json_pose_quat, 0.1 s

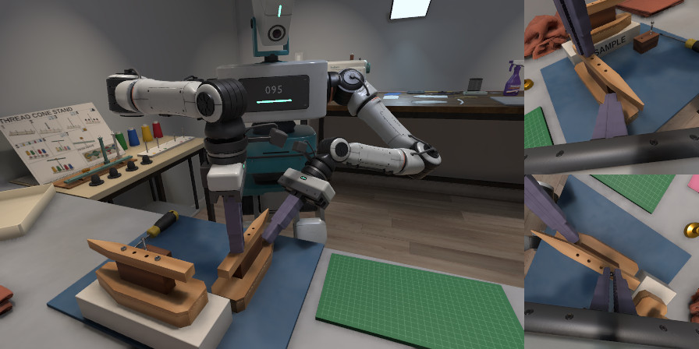R 547 -98 108, 0 0 -100, 100 -3 0, 8. L 455 -38 56, 48 -65 -59, -81 -59 -1, 0. Camera 982 -40 422, -92 -1 -38, 1 100 -6
{"right": {"position": [0.547, -0.098, 0.108], "rotation": [0.000, -0.717, -0.697, -0.001], "gripper": 0.008}, "left": {"position": [0.455, -0.038, 0.056], "rotation": [0.203, 0.794, -0.404, 0.407], "gripper": 0.000}}

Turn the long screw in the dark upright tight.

{"right": {"position": [0.548, -0.098, 0.106], "rotation": [0.000, -0.869, -0.494, -0.001], "gripper": 0.000}, "left": {"position": [0.454, -0.036, 0.041], "rotation": [0.197, 0.803, -0.405, 0.391]}}
